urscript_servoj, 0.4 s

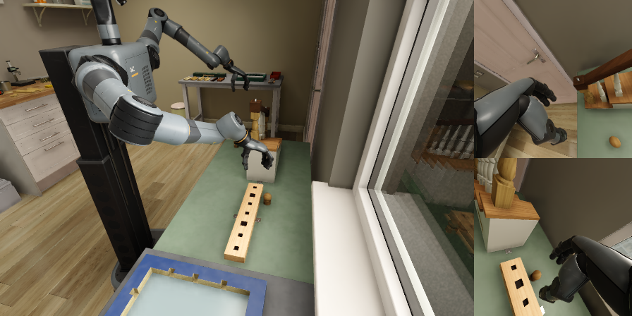R joints 60 64 -88 115 30 -44 72, 559 -114 203, 0 1 -100, 94 35 0, 61, tips 16 8 124, 27 85 125, 6 85 124, -16 85 121. L joints 15 125 -43 121 66 -26 67, 498 504 352, 1 0 -100, -94 -34 -1, 61, tips 17 -8 123, 27 -85 125, 6 -85 125, -16 -85 121. Torso joints 755. Base. Camera 506 -916 703, -2 86 -50, 100 1 -2
servoj([1.0417, 1.1230, -1.5405, 2.0068, 0.5208, -0.7708, 1.2481]) # right
rq_move(94) # right
set_thumb([0.016, 0.008, 0.124]) # right
set_index([0.027, 0.085, 0.125]) # right
set_middle([0.006, 0.085, 0.124]) # right
set_ring([-0.016, 0.085, 0.121]) # right
servoj([0.2563, 2.1738, -0.7575, 2.1202, 1.1505, -0.4561, 1.1719]) # left
rq_move(94) # left
set_thumb([0.017, -0.008, 0.123]) # left
set_index([0.027, -0.085, 0.125]) # left
set_middle([0.006, -0.085, 0.125]) # left
set_ring([-0.016, -0.085, 0.121]) # left
set_torso([0.755])
set_base([0.000, 0.000, 0.0000])

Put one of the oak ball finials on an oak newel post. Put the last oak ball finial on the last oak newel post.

servoj([1.0373, 1.1346, -1.5388, 2.0186, 0.5129, -0.7702, 1.2520]) # right
set_thumb([0.017, 0.008, 0.124]) # right
set_ring([-0.016, 0.086, 0.121]) # right
servoj([0.2598, 2.1850, -0.7632, 2.1312, 1.1388, -0.4511, 1.1874]) # left
rq_move(93) # left
set_index([0.027, -0.086, 0.125]) # left
set_middle([0.006, -0.086, 0.125]) # left
set_ring([-0.016, -0.086, 0.121]) # left
set_base([0.028, 0.001, 0.0988])
